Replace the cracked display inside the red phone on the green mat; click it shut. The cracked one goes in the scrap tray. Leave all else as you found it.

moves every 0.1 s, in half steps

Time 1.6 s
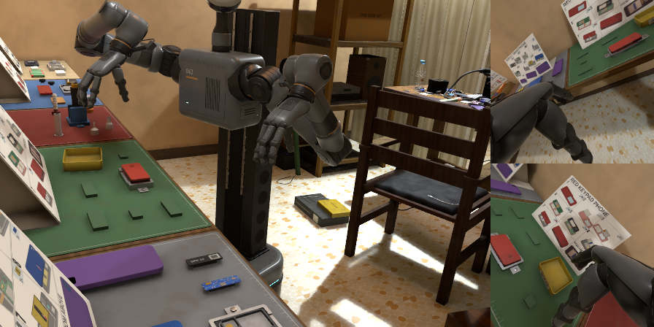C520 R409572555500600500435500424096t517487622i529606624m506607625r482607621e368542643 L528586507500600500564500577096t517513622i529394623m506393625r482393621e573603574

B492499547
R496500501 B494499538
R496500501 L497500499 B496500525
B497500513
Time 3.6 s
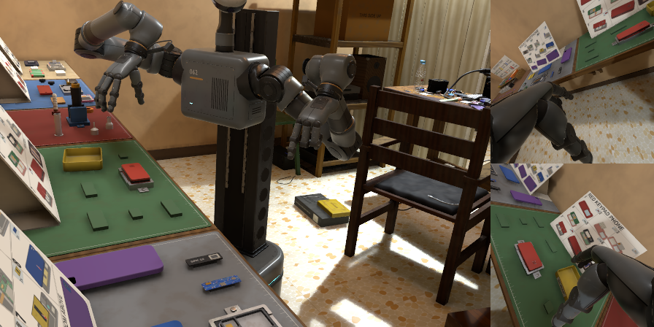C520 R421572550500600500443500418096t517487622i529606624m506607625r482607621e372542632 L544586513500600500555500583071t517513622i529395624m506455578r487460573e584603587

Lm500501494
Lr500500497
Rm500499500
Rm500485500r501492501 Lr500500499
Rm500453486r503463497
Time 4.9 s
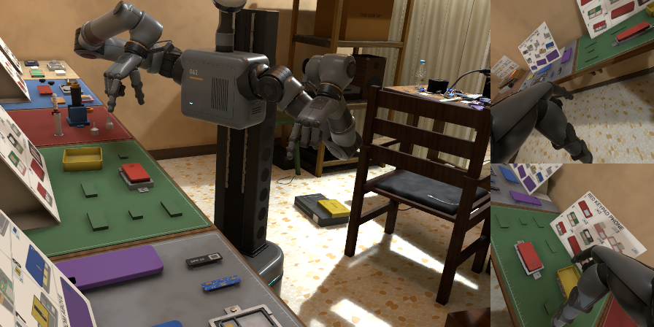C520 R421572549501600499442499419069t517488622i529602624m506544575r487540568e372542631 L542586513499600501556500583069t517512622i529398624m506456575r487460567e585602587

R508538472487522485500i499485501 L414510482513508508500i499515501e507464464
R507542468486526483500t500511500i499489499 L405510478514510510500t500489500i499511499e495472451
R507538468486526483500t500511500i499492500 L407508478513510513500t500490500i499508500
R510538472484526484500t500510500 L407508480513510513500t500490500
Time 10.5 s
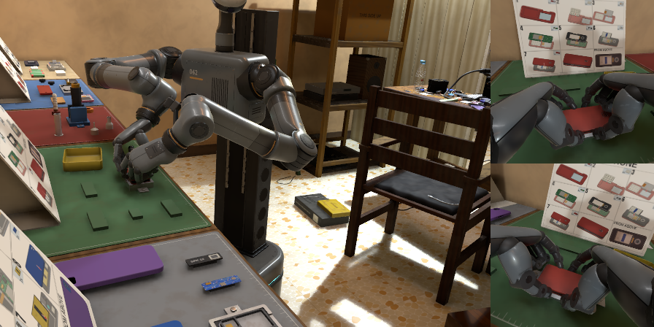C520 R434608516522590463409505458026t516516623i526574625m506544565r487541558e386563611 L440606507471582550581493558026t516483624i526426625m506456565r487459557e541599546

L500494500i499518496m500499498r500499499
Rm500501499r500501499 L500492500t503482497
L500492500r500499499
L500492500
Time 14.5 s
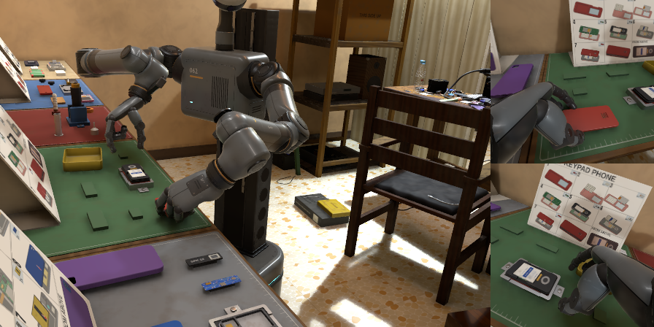C520 R424598535518594471411503454038t517509623i527583625m506544575r487540567e375557623 L469610467472582551582492557027t517483624i526425625m506455564r486457556e533583538

hold
Lt502491499i499509499
Lt499500500i500501500
Lt500501500i500499500
Lt500501500i500498500
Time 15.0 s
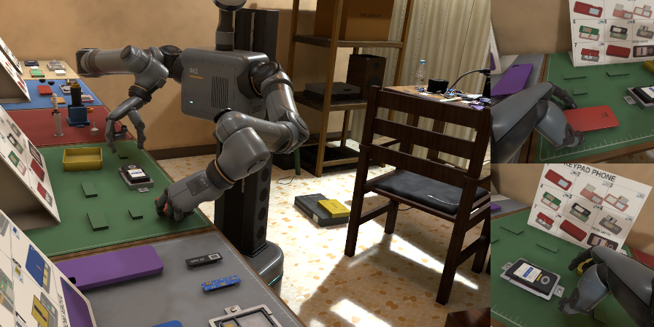C520 R424598535518594471411503454038t517509623i527583625m506544575r487540567e375557623 L469610468472582551582492557029t517485624i526424625m506455564r486457556e533583538

Lt500502500i500498500
Lt500503500i500497500
Lt500504500i501495500m500501504r500501504
Lt500504500i501494500m500501507r500501505
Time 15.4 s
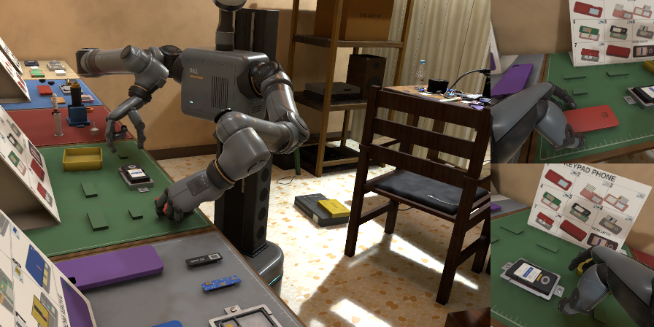C520 R424598535518594471411503454038t517509623i527583625m506544575r487540567e375557623 L469610468472582551582492557033t517488624i526421625m506456566r487458558e533583538

Lt500501500m500501507r500500506
Li500496500m500500506r500501506
Lm500500504
Lm500499503r500501503
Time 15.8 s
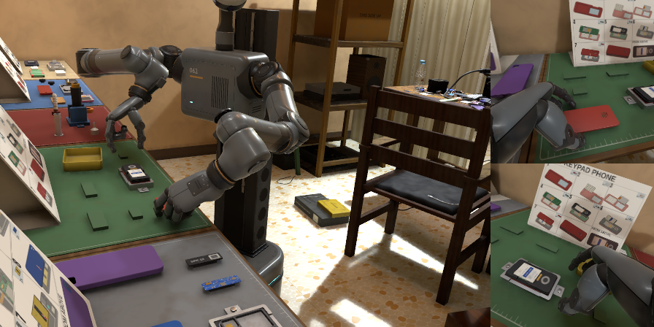C520 R424598535518594471411503454038t517509623i527583625m506544575r487540567e375557623 L469610468472582551582492557035t517489624i527418625m506457574r487459565e533583538

hold
Lr500500501
hold
Re500486500
Re501460502 Li500499500
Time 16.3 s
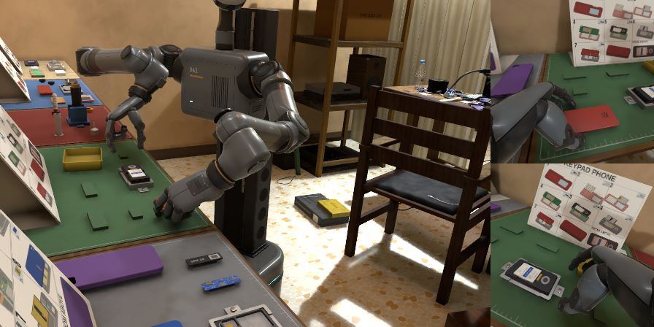C520 R424597535518594471411503454038t517509623i527583625m506544575r487540567e375556623 L469610467472582551582492557036t517489624i527417625m506456575r487459566e533583538

Re502436506
Re508432504 Li500501500
Re513432502 Lt500496500i499505500
Re516434503 Lt500491499i499510499m500500497r500500498
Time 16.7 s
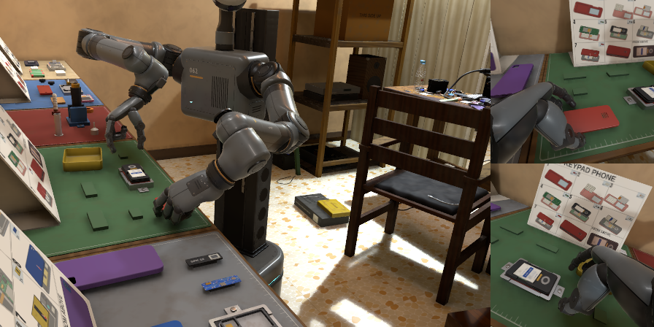C520 R424598535518594471411503454038t517509623i527583625m506544575r487540567e377542624 L469610467472582551582492557033t517487624i527419625m506456574r487459566e533583538

Re514448504 Lt501485498i499516498r500500497
R498498501 Lt500489499i499510499m500500497
Lt500496500i500503500m500500497r500500497
Lt500502500i500498500m500500497r500500497
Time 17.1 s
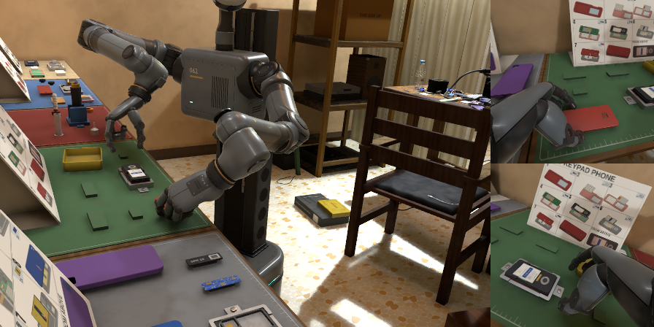C520 R424597535518594471411503454038t517509623i527583625m506544575r487540567e378536624 L469610468472582551582492557027t517484623i526424625m506456570r487459562e533583538

Lt500501500m500500499r500500499
Lm500501501r500500501
L500496500m500501503r500500503
L500488500
L500468500t500503500i500498500m500500502r500500502
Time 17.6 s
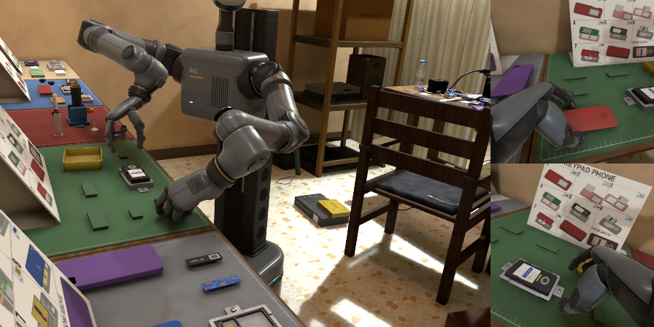C520 R424597535518594471411503454038t517509623i527583625m506544575r487540567e378536624 L469609467473582551582492557029t517485623i526422624m506457572r487459564e533583538

L498442501
L498442501r500500501
L500470500t500502500i500498500m500500503r500500502
hold
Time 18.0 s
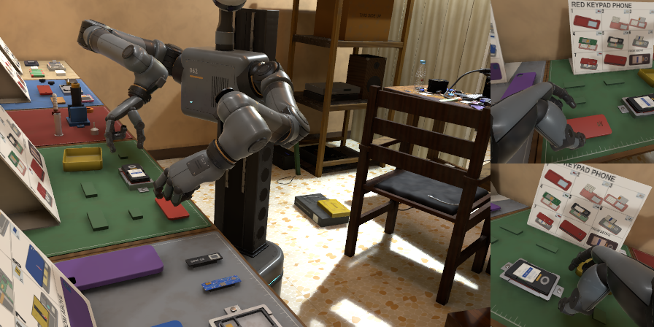C520 R424597535518594471411503454038t517509623i527583625m506544575r487540567e378536624 L469600467473582551582492557033t517488623i527420624m506457574r487459566e533579537

hold
hold
Lt500501500i500499501
Lt500506501i501493502
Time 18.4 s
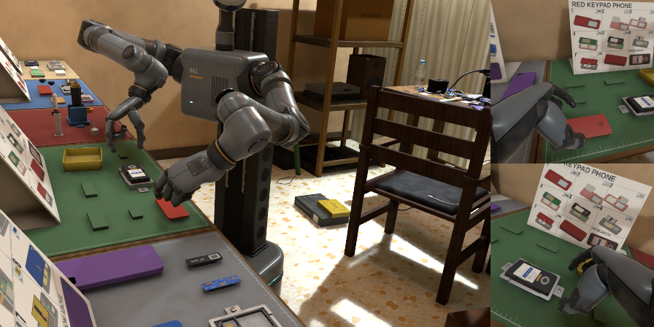C520 R424597535518594471411503454038t517509623i527583625m506544575r487540567e378536624 L469600467472582551582492557035t517489624i527418625m506457575r487459566e533579537

Lt500513501i501486501
Lt501515500i502480499
Lt500516498i501486498
Lt500513498i501491498
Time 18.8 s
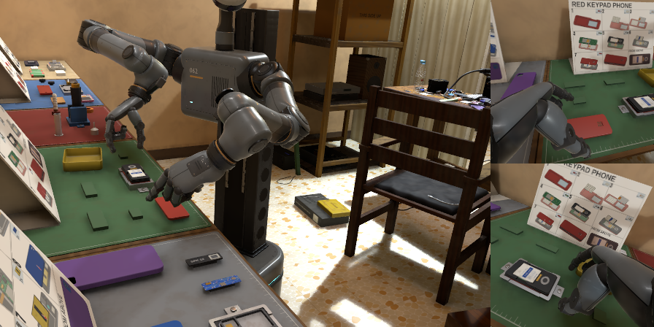C520 R424597535518594471411503454038t517509623i527583625m506544575r487540567e378536624 L469600467472582551582492557063t517507623i529399625m506457575r487459567e533579537

hold
hold
hold
R486500528 L475500533490500495500t500498501i500503501
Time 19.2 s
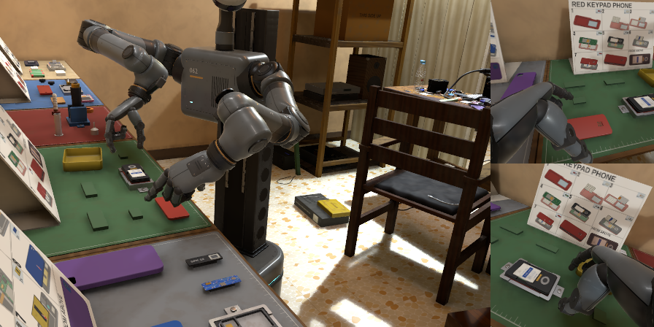C520 R424597535518594471411503454038t517509623i527583625m506544575r487540567e378536624 L468600468473582550581492558071t517513622i529395624m506457575r487459566e533579537

R471502558 L450500567477500488500t500492502i499509501
R463500573 L440498587472498486500t500489502i499511501
R463500573 L439496589470498487500t500487501i499511499
R471502558 L439500589470500487500i499511493
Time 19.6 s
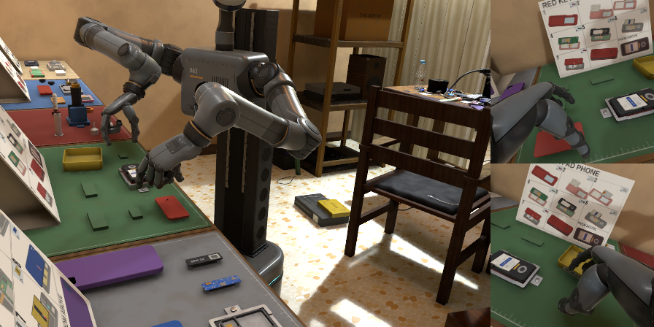C520 R416598550518594471411503454038t517509623i527583625m506544575r487540567e371534637 L456600485482593530580496560052t517501624i528409624m506457575r487459567e543588542

R480502536 L440502587472500486500i499512487
R491500518 L438502587472500484500i499511486
R498500507 L437500586472500484500t500499496i499510491
L441504582472500486500t500494491i500504496
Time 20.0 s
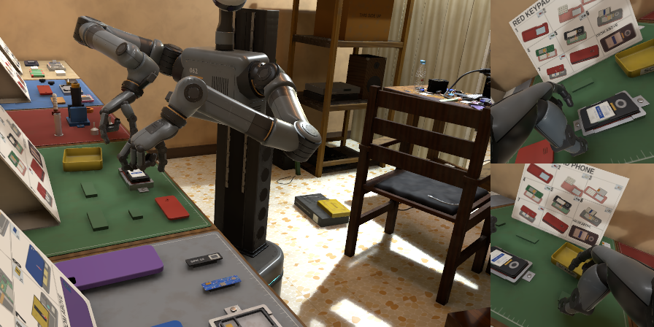C520 R414598554518594471411503454038t517509623i527583625m506544575r487540567e369534642 L443600503493599509579500561039t517496623i527425610m506457575r487459567e543591543

L448512574475500489500t500488485i500503499
L467516548485500492500t500489487i500502500
L487516519t500492493i500501500
R500500500 L499512503t500501502i500504499m500500499
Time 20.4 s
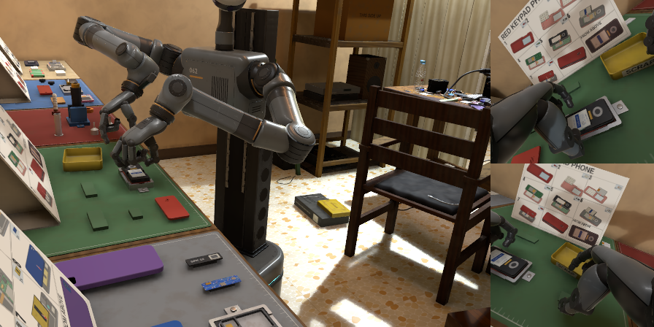C520 R414598554518594471411503454038t517509623i527583625m506544575r487540567e369534642 L437604511498600499579502562025t517483609i526427609m506457575r487459567e539592543

Lt500500499i500501500
L502502499t500497498i500502500
Lt501492496i500504499m500500498r500500498
Lt500498499i500499500m500500501r500501500
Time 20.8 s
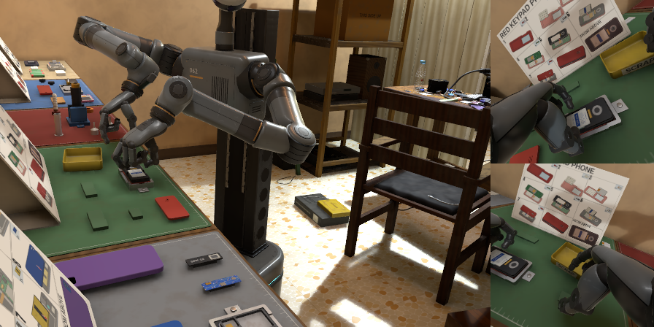C520 R414598554518594471411503454038t517509623i527583625m506544575r487540567e369534642 L438604511498600500579502562019t518479607i526431608m506457574r487459566e540593543

Lr500500501
hold
hold
L499512498i500499500
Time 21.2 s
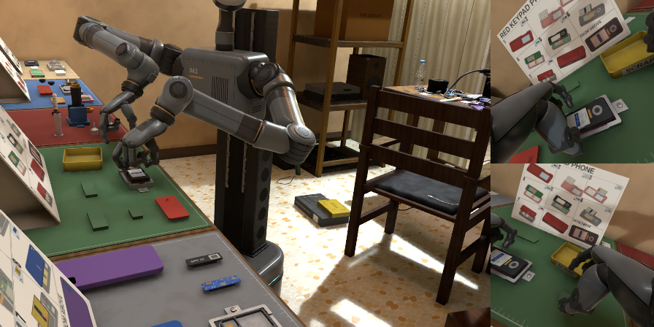C520 R414598554518594471411503454038t517509623i527583625m506544575r487540567e369534642 L438604511498600500579502562022t517481608i526428609m506457575r487459567e540593543

L499522498
L498524501
L498516501
L500508500
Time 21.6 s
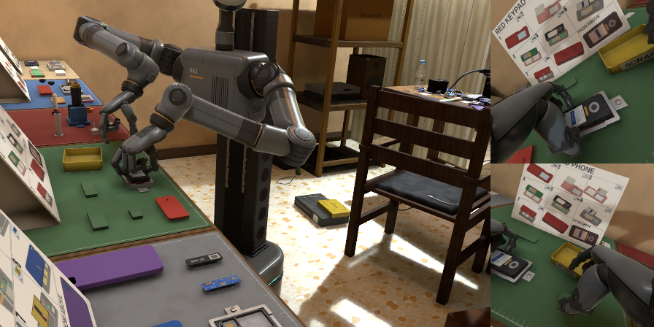C520 R414598554518594471411503454038t517509623i527583625m506544575r487540567e369534642 L437608511498600500579502562023t517481608i526427609m506457575r487459567e540594544

L500504500
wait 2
Lt500495500i500505500
hold
Li500505500
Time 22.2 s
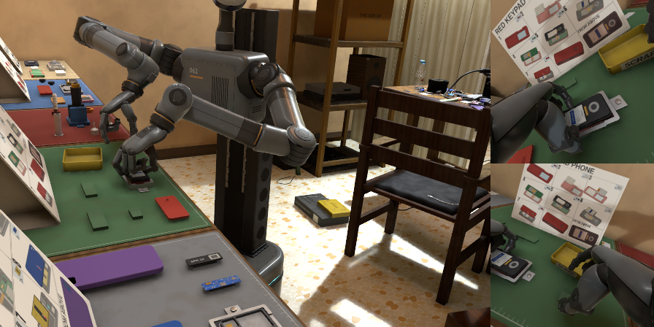C520 R414598554518594471411503454038t517509623i527583625m506544575r487540567e369534642 L437609511498600500579502562018t517478607i526431609m506457575r487459567e540594544

Li500505500
Lt500501500i500501500m500500499
Lt500499500i500502499m500500497r500500498
Li500502499r500500497
Lt501496500i500504499m500500497r500500497
Lm500500497r500500497
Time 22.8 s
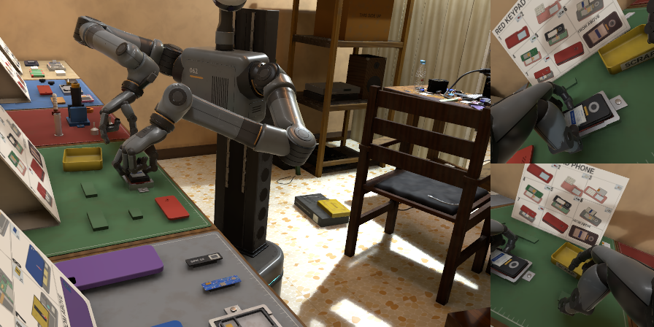C520 R414598554518594471411503454038t517509623i527583625m506544575r487540567e369534642 L437609511498600500579502562016t517477607i526432609m506457572r487459564e540594544

Li500505499m500500497r500500497
Lt500497499m500500497r500500497
L500502500m500500497r500500497
L500498500
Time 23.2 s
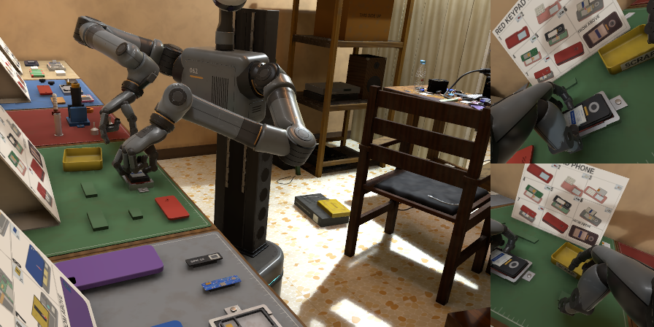C520 R414598554518594471411503454038t517509623i527583625m506544575r487540567e369534642 L437608511498600500579502562016t517477608i526432609m506456568r487459561e540594544

L500490500m500500497r500499498
L500478500
L503470495
L507468470
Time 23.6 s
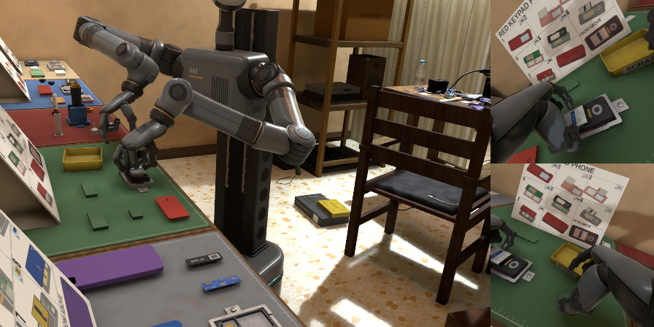C520 R414598554518594471411503454038t517509623i527583625m506544575r487540567e369534642 L438605510498600500579502562016t517476608i526432609m506456566r487458559e539593543

L511470444
L518482419
L522494405
L522500400
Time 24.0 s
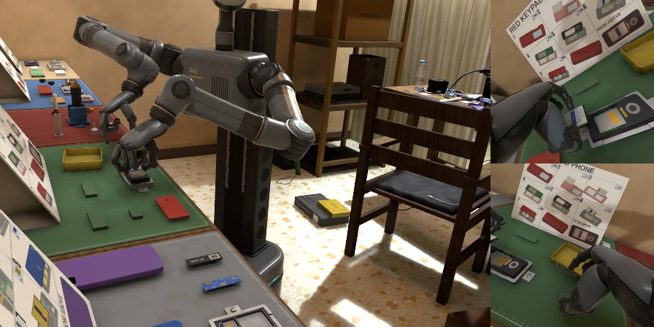C520 R414598554518594471411503454038t517509623i527583625m506544575r487540567e369534642 L441601494498600500579501561015t517476608i526432609m506456565r487458559e538588541

L522500400497500499500
L522500400
L520502407
L518514420
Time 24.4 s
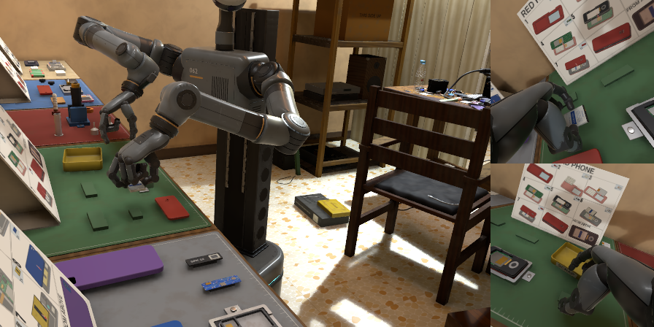C520 R414598554518594471411503454038t517509623i527583625m506544575r487540567e369534642 L445601473499600500579501561015t517476608i526432609m506456565r487458559e533584538

L514528439
L508540466
L503544489
L500534500
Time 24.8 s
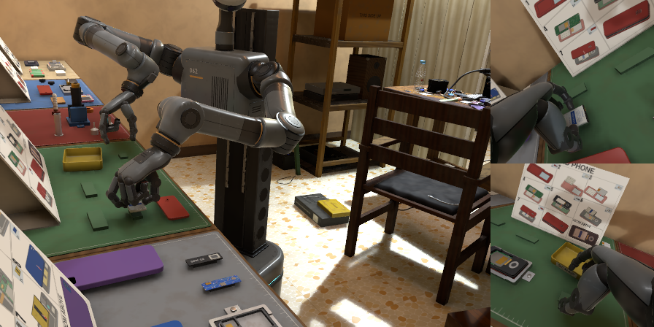C520 R414598554518594471411503454038t517509623i527583625m506544575r487540567e369534642 L447609464499600500579501561015t517476608i526432609m506456565r487458559e530584538

L499520503
L499508503e506498500
hold
hold
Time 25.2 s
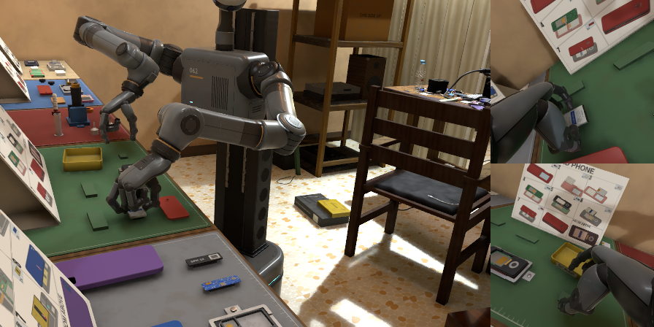C520 R414598554518594471411503454038t517509623i527583625m506544575r487540567e369534642 L447611464499600499579502561015t517476608i526432609m506456565r487458559e531585538

Lt501498499i500503498m500499500
Lt500499500i500501500
Lt500501500i500499500m500501500
Lt500502500i500499500m500501500
Lt500503500i500498500
Lt500503500i500497500
Lt500504500i500496500
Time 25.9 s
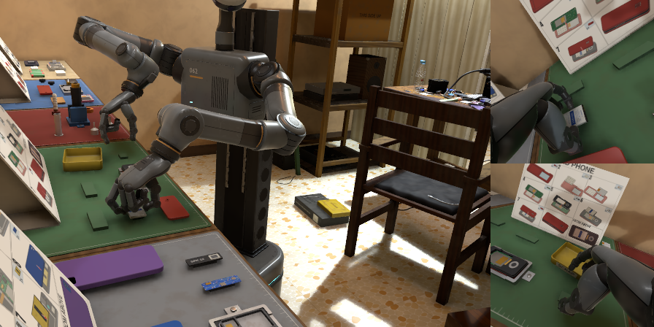C520 R414598554518594471411503454038t517509623i527583625m506544575r487540567e369534642 L447611465499600500579501561019t517479608i526430609m506457565r487458559e531585538

Lt500502500m500500502r500500502
Lm500500505r500501504
Lm500500506r500501505
Lm500499506r500501505
